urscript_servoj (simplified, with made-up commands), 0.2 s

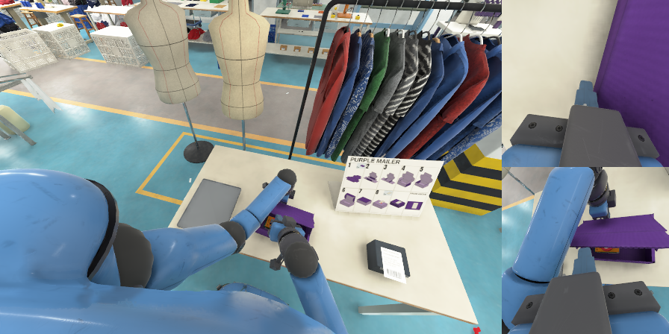R joints -47 -14 140 -15 -82 37, 380 20 267, 65 32 -69, 20 -95 -25, 0. L joints -21 25 68 0 -86 -71, 575 21 67, 11 -4 -99, -99 4 -11, 0. Torso joints 781. Camera 103 25 882, 59 21 -78, 33 -94 0
right: servoj([-0.8231, -0.2464, 2.4473, -0.2681, -1.4310, 0.6482])
right: rq_move(255)
left: servoj([-0.3744, 0.4344, 1.1827, 0.0015, -1.4972, -1.2384])
left: rq_move(255)
set_torso([0.781])

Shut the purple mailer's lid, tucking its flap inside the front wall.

right: servoj([-0.7985, -0.2456, 2.4038, -0.2477, -1.3959, 0.6500])
left: servoj([-0.3783, 0.3745, 1.2721, 0.0062, -1.4841, -1.2435])
